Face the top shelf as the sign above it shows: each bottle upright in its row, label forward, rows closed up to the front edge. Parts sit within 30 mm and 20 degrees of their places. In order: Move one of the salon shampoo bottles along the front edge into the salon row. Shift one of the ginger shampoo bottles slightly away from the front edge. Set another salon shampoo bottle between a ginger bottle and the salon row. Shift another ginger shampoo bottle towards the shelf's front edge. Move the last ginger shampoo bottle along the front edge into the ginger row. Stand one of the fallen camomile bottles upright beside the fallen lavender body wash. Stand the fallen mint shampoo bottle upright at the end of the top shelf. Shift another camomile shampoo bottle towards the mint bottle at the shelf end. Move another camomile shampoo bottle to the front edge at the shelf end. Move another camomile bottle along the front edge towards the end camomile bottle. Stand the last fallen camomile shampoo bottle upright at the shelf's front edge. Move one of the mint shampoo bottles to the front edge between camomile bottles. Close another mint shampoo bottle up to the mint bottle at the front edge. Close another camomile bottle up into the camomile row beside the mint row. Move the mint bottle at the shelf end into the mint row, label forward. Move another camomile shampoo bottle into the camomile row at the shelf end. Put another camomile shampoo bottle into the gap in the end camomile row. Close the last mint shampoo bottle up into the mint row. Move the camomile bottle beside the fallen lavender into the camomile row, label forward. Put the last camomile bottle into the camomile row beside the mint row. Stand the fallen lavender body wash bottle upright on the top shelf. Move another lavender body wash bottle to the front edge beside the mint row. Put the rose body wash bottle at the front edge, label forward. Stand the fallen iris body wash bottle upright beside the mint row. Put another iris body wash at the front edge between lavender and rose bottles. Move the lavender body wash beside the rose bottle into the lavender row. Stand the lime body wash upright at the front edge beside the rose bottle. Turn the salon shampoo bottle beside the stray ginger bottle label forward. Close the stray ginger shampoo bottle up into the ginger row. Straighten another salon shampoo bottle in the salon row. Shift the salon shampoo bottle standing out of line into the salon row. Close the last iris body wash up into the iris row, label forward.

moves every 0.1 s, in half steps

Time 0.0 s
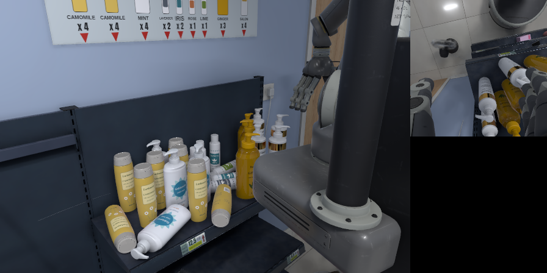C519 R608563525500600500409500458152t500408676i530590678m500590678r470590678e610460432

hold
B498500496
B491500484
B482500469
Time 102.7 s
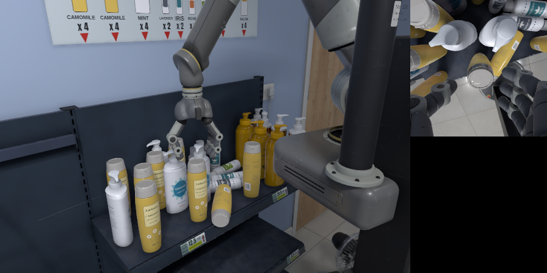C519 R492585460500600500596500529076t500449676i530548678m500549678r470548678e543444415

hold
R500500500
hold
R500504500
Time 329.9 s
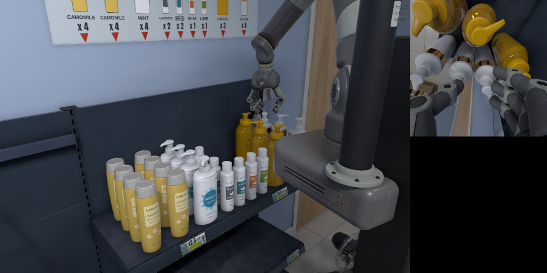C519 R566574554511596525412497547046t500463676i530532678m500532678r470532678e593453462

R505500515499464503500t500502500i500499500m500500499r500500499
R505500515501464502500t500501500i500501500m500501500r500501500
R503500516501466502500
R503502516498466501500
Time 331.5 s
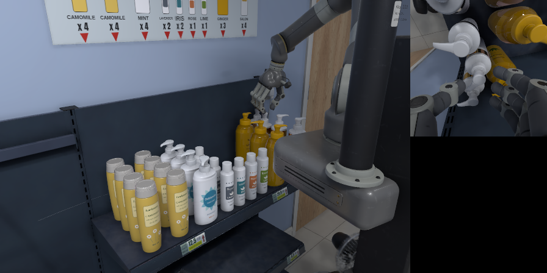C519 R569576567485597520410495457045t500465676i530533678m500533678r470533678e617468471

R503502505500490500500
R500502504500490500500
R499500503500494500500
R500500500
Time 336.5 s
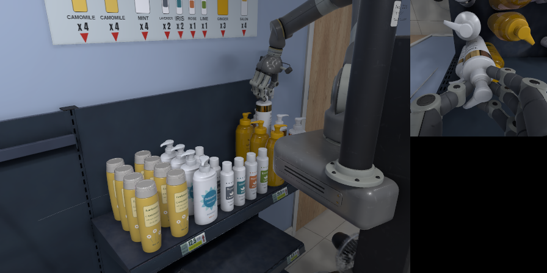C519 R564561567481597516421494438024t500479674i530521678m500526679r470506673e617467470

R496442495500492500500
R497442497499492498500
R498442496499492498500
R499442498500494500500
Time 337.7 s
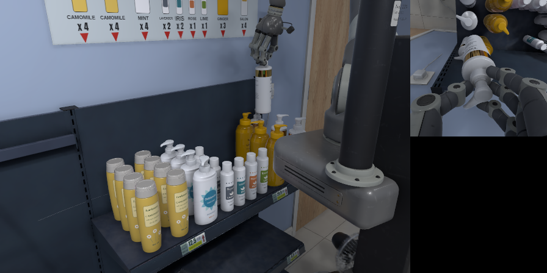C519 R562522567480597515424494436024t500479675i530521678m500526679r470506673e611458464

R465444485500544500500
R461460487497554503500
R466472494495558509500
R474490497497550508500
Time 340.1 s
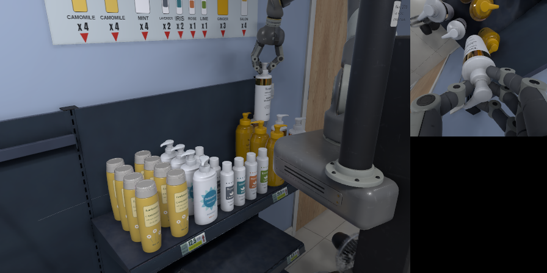C519 R565533569490596524401490501024t500479675i530521678m500526678r470506673e607454460

hold
hold
R495470494
R486444489500496500500
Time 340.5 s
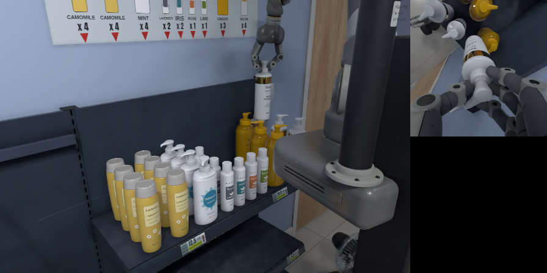C519 R565530568490596524401490501024t500478675i530521678m500526678r470506673e607453459

R474428486500494500500
R465430487
R461452492500498500500
R464476494
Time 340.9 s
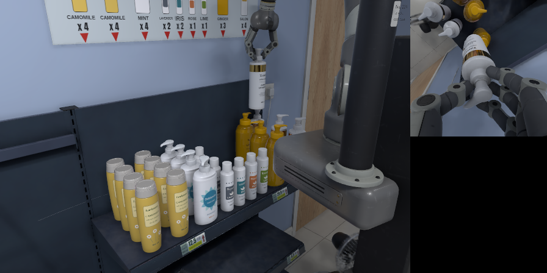C519 R557518566490596524401490498024t500478675i530521678m500526678r470506673e602451457

R491486500498498501500
R520490504498498501500
R541514508500498500500
R548544509
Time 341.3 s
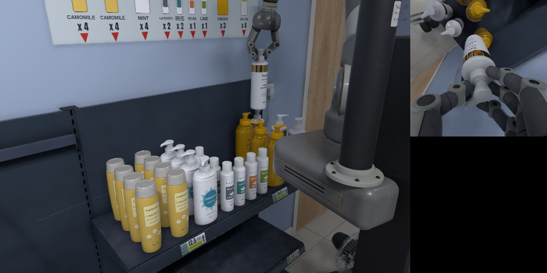C519 R562521567489596524401490496024t500478675i530521678m500525678r470506673e603452458

R535564508
R520570506
R512566501e521514512
R511558499
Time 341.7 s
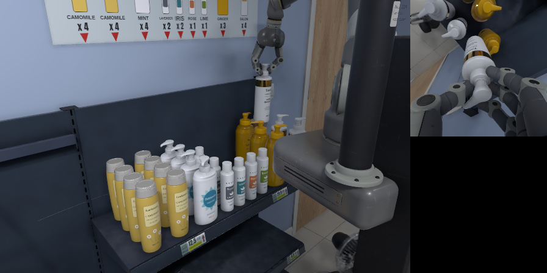C519 R566536569489597524401490496024t500478675i530521678m500525678r470506673e608455461

R509552500
R504550498
R502548499500502500500
R504548498
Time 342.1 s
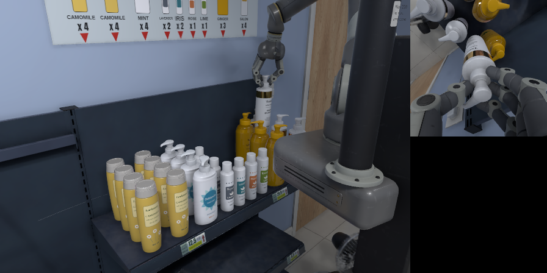C519 R567549569490597524401490497024t500478675i530521678m500525678r470506673e610457463

R506550499
R504550498
R500548500
R502546499500502500500
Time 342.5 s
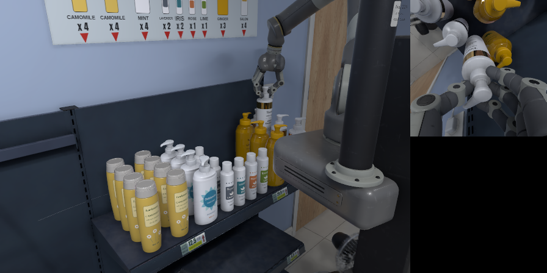C519 R568560570490597524401490497024t500478675i530521678m500525678r470506673e611460467

R502548499
R501548497
R502548499
R502548499
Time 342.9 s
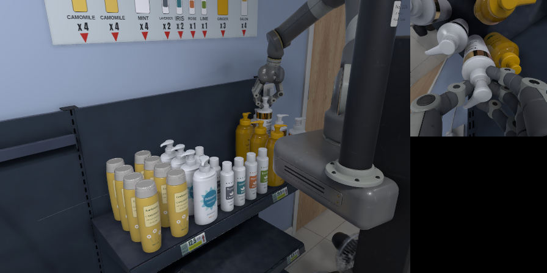C519 R568573570490597524401490498024t500478675i530521678m500525678r470506673e611464470

R502548499501502502500
R502548499t500521491m500474489e508522518
R499548498e507524519
R499544498500500500500e500522520
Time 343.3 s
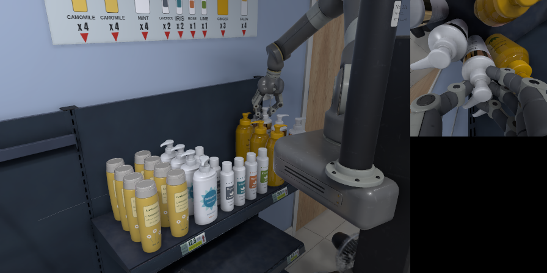C519 R568585570489596524401489499024t500478675i530520678m500525678r470506673e612469475

R499534498
R501524497t500516494i500488496m500481493
R501512497t500506498i500496499m500493498
R501504497t500499500i500501500m500501500r500501500
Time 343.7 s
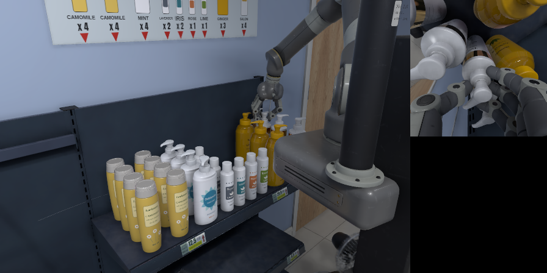C519 R568589570489596525401489499025t500478675i530521678m500526678r470506673e612472477

Rt500498500i500502500m500502500r500502500
Rt500497500i500503500m500502500r500504501
Rt500496500i500503500m500503500r500505501
Rt500490500i500509499m500507499r500518503
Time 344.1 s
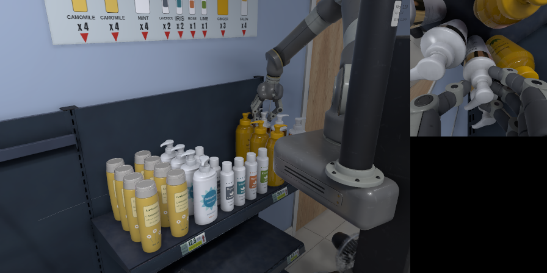C519 R568590570489596524401489499034t500474675i530525678m500531679r470511674e612472477

Ri500510500m500507500r500519504
Ri500507500m500506499r500517503
Rt500497501i500502501m500502500r500510502
Rm500497500
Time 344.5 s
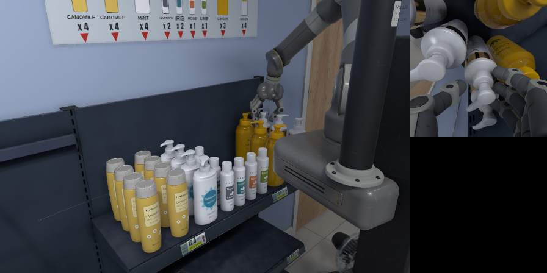C519 R568590570489596524401489499047t500466676i530533678m500537678r470530677e612472477

Ri500499500m500495500
R498498501
R496498500
Rm500498500
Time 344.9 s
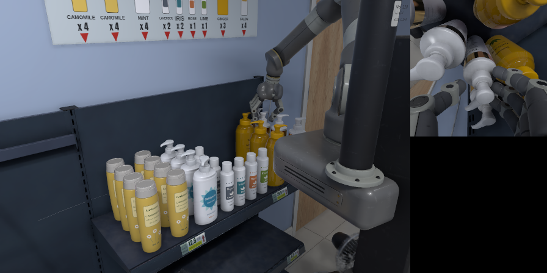C519 R567590570490596524401489499044t500466676i530532678m500533678r470531678e612472477

Rm500499500r500501501
hold
Rr500502501
Rr500502500
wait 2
R498488496t500492500i500507500m500507500r500511500
R499472494499500498500r500512500
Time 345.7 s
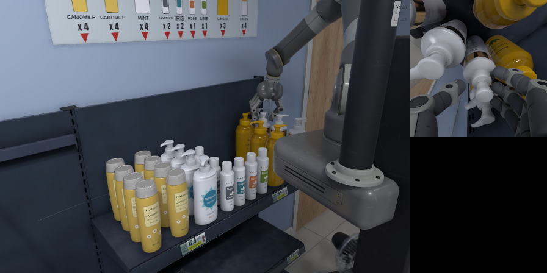C519 R567588569490596524401489499049t500463676i530535678m500535678r470536678e612471476

R497460493497498497500i500506500r500511500
R494456492496494495500t500497500r500502500
R490452493493488494500r500498500
R481450493488482492500
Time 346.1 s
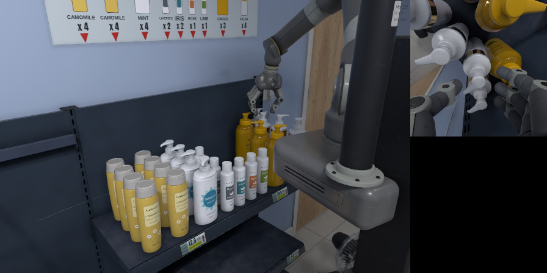C519 R566578568492598519401493493057t500459676i530539678m500539678r470541678e610467474

R456458496483472492500
R432474501481466491500
R427496503481466491500
R435512502481472493500
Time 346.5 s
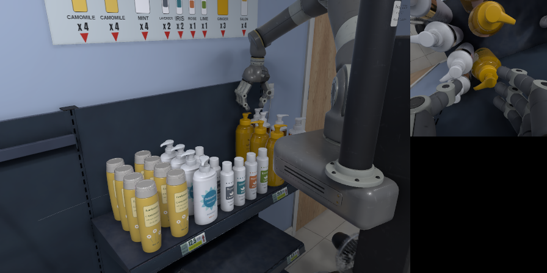C519 R552574567495600504405496469057t500459676i530539678m500539678r470540678e601472480

R456522500487482495500
R476520500493490499500
R491512500
R497504499500498500500
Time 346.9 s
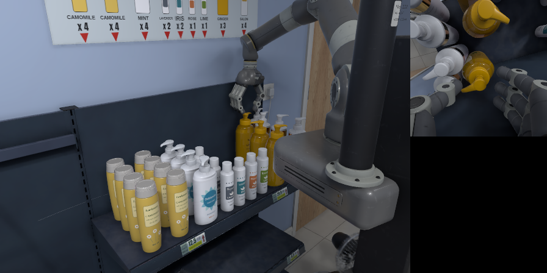C519 R547577567496600499407495463057t500459676i530539678m500539678r470540678e595479485

hold
hold
R500534500r500499500
R498566501t500504500i500496500m500496500r500496500e505532520
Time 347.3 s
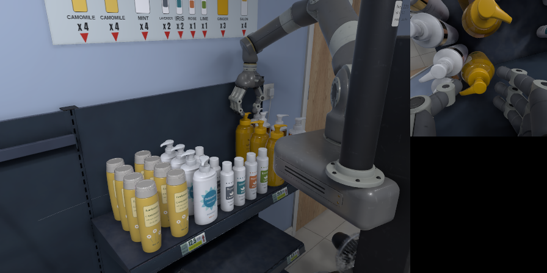C519 R547582567496600499407496463057t500459676i530539678m500539678r470539678e595480486

R496572500t500512500i500488500m500488500r500488500
R497554499t500512500i500488500m500488500r500488500
R500528500t500513500i500488500m500488500r500488500
Rt500505498i500499499m500496499r500499499
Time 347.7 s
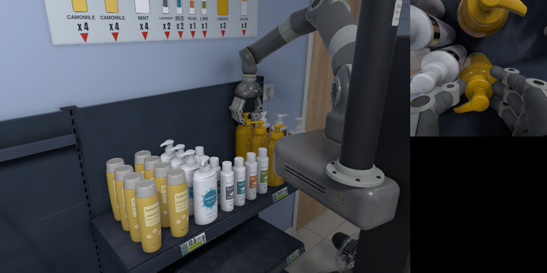C519 R547590567496600499407496463043t500467677i530526678m500533679r470528679e596485489

R503508501t500516495i500496498m500490497r500496498
Rt500526490i500492497m500484495r500490496
R503506501t500528489i500489497m500481495r500487496
Rt500528489i500490497m500478494r500485496
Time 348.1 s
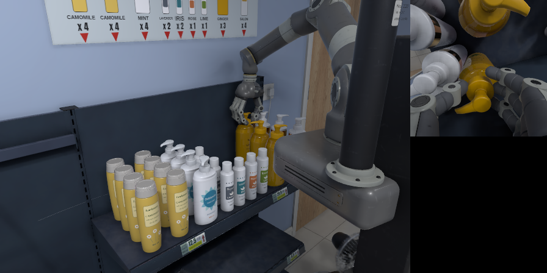C519 R547591567495600499407495463042t500470675i530518675m500535678r470528677e596485489

Rm500476494
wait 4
R500504500
R500498500
R500490500
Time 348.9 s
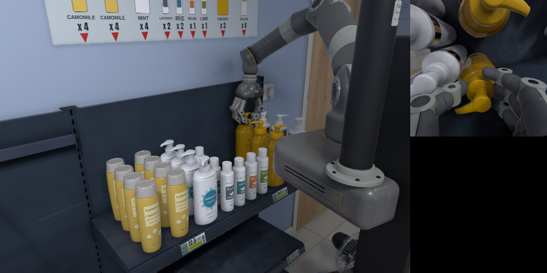C519 R547591567495600498407495462042t500470675i530514673m500535678r470528678e596485489

R500480500
R500470500
R500470500
hold
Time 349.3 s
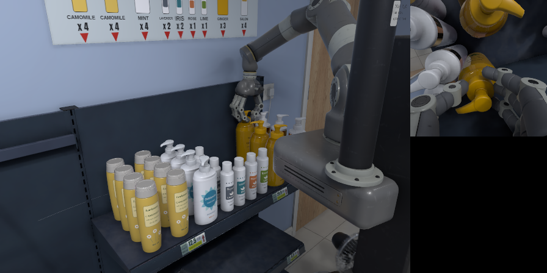C519 R547588567496600498407495463042t500471675i530514673m500536679r470529678e596483488

R500482500
hold
hold
hold
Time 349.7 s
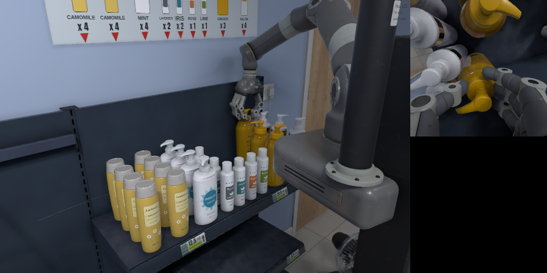C519 R547586567496600498407496463042t500471675i530514673m500536679r470529678e596483488

hold
R496488491500494500500
R491482480500488500500t500525490m500475493r500484495
R484480470500482500500
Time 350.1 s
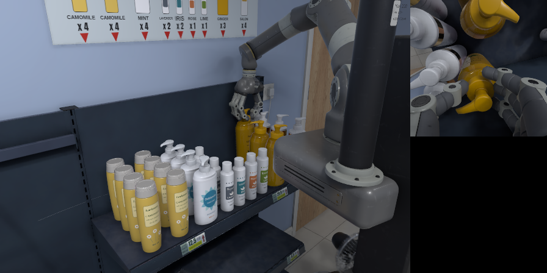C519 R546586565496600498409496459042t500471675i530514673m500536679r470529678e596482487

R481484463501480502500
R486494460499490503500
R497504460497504503500
R504514465500510504500
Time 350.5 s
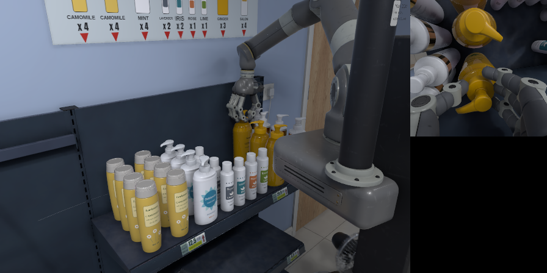C519 R543586557495600497412494452042t500471675i530514673m500536679r470529678e598478484

R507518472499510503500
R505516482
R503520492500502500500t500519493m500481495r500487496e511510504
R501512497t500507498m500493499r500496499e508508503
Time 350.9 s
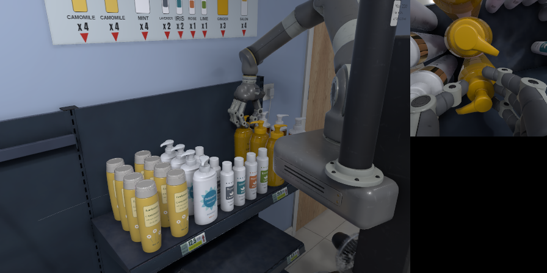C519 R544591553494600497410493457042t500471675i530514673m500536679r470529678e600477484

Rt500499500i500501500m500501500r500501500
Rt500498500i500502500m500502500r500502500
Rt500497500i500504500m500503500r500503500
Rt500496500i500505500m500504500r500504500
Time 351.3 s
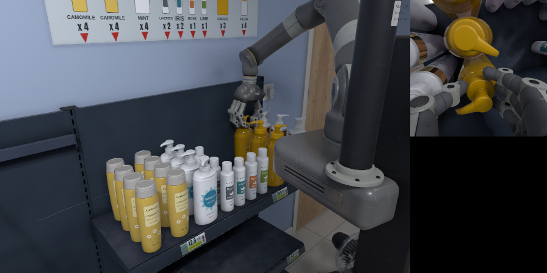C519 R544591553494600497410493457047t500468675i530516673m500539679r470532678e601478484

Rt500488501i500521503m500509500r500510500
Rt500486501i500521504m500505500
Rt500491501i500518504m500501500
Ri500509502m500497500
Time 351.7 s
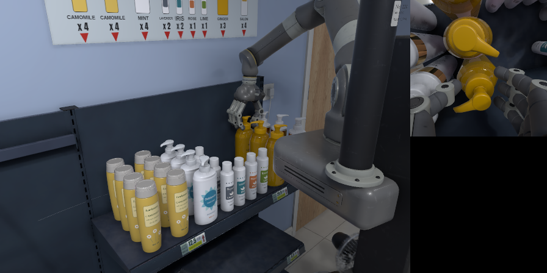C519 R544592553494600497410493457065t500456676i530536677m500545679r470541678e600478484

Rt500499500i500505501
R499500498t500501500m500498499
hold
R497500499
